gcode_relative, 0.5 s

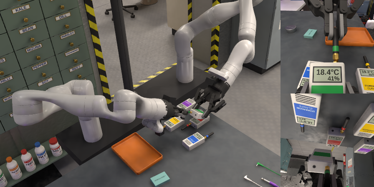R 500 -149 144, 0 82 -58, -99 -6 -10, 8. L 512 -53 98, 0 -87 -49, -100 0 0, 44. Camera 1182 -837 971, -65 47 -60, 65 76 -10

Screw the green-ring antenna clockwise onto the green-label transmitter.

T1 G91 G1 X0.0 Y0.1 Z0.1 A-8.0 B32.2 C-27.0 S0.0
T2 G91 G1 X0.0 Y0.0 Z0.0 A0.0 B0.0 C0.0 S33.7
